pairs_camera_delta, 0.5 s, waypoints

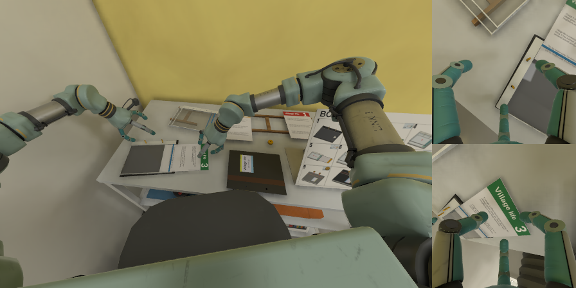R -50 24 629, -45 58 68, 49 80 -35, 64, tips 0 -40 147, 34 20 147, -35 20 146. L -341 -66 673, 39 36 85, 84 23 -48, 120, tips 0 68 147, 59 -34 146, -59 -34 147. Base. Head -8 51. Camera 1337, 0 -63 -78

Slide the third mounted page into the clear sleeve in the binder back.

R: position x=-6 y=+13 z=+15 grip=+1 thumb thumb_x=+0 thumb_y=+0 thumb_z=+0 index index_x=+0 index_y=+0 index_z=+0 middle middle_x=+0 middle_y=+0 middle_z=+0 | L: position x=+0 y=+13 z=+17 rotation rx=+0.0 ry=-0.3 rz=+0.3 grip=+1 thumb thumb_x=+0 thumb_y=+0 thumb_z=+0 index index_x=+1 index_y=+1 index_z=+0 middle middle_x=+0 middle_y=+0 middle_z=+0 | base forward=+0 left=+0 turn_left=+0.0
